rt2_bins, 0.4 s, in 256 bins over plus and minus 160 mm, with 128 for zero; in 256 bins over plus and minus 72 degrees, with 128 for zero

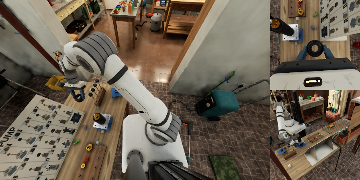R 300 525 220, -45 7 -89, 15 99 0, 56. Base. Camera -8 147 788, 52 -3 -85, -5 -100 0

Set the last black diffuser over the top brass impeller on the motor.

0 93 92 149 129 128 156 136 128 128 128
